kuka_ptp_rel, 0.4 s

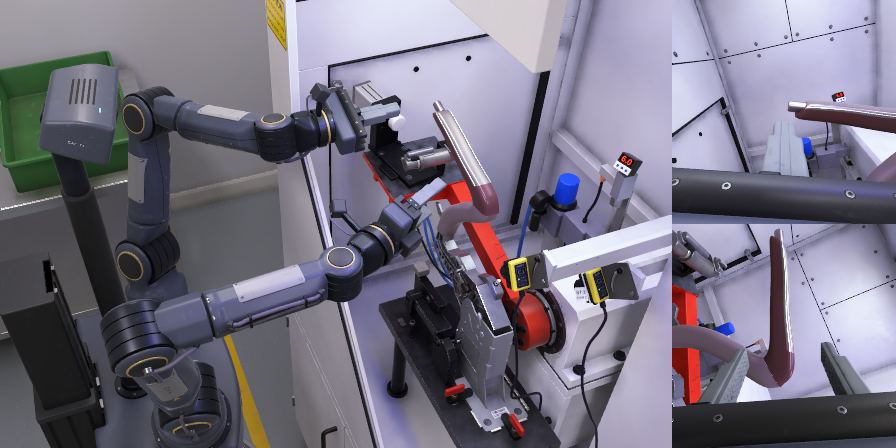R joints 7 -9 9 98 75 24 15, 523 -206 444, 90 43 5, 9 -29 95, 71. L joints -46 18 7 79 82 -53 62, 540 -6 497, 100 -1 3, 0 -96 -29, 0. Torso joints 509. Camera 34 -1039 1246, 27 69 -67, 93 -36 0

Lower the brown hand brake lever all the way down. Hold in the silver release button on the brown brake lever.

R: PTP_REL {A1 -2.06, A2 5.83, A3 2.28, A4 -3.85, A5 1.89, A6 -4.77, A7 -2.35}
L: PTP_REL {A1 2.26, A2 2.18, A3 -0.67, A4 -3.43, A5 0.26, A6 3.17, A7 -1.55}
